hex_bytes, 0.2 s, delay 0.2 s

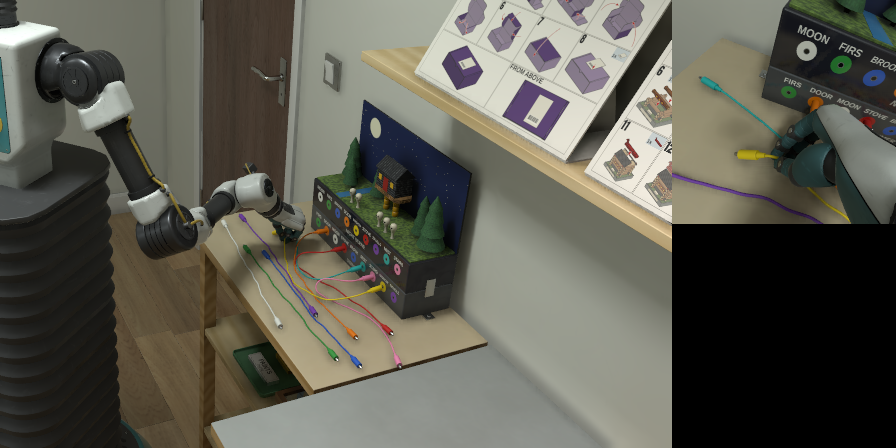R -50 1044 1861, -12 95 30, 92 0 39, 0, tips 14 46 123, 23 53 125, 5 52 126, -10 43 56, -22 42 51. Base. Camera 1067, 4 47 88, 100 -8 0

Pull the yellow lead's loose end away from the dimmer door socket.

7FC7FA8018087FC7F4FE6800800800800800800800800800800800800800800800800800800
